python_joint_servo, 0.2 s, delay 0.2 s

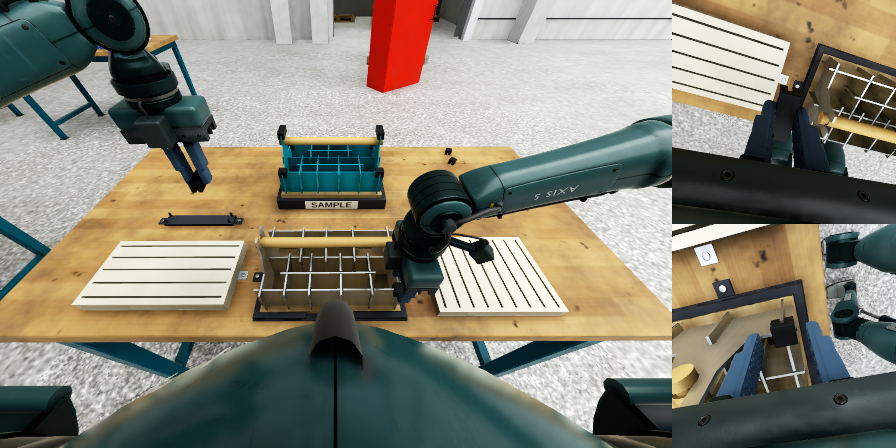R joints 104 39 -114 131 -91 72 0, 316 -124 107, 0 0 -100, -100 -1 0, 42. L joints 100 52 -81 104 100 -104 58, 440 240 264, 0 0 -100, 7 -100 0, 17. Torso joints 440. Base. Head 0 48. Camera 108 0 506, 67 0 -74, 0 -100 0
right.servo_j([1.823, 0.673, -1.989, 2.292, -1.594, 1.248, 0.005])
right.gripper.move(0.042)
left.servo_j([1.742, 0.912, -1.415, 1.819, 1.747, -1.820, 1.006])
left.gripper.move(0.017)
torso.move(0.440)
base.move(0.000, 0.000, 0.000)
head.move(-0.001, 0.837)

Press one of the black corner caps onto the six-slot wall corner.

right.servo_j([1.973, 0.767, -1.850, 2.299, -1.352, 1.389, -0.105])
left.servo_j([1.742, 0.911, -1.415, 1.819, 1.747, -1.820, 1.007])
left.gripper.move(0.000)
